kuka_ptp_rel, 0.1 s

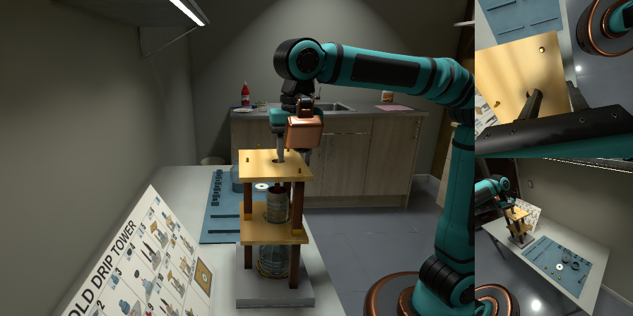R joints -27 1 81 0 98 -76, 594 267 329, 0 -1 -100, -98 -21 1, 48. Camera 586 912 562, 20 -92 -33, -98 -21 -2

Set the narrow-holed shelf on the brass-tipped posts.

PTP_REL {A1 -0.03, A2 0.06, A3 -0.01, A4 0.01, A5 0.08, A6 0.03}
GRIP(60.2)
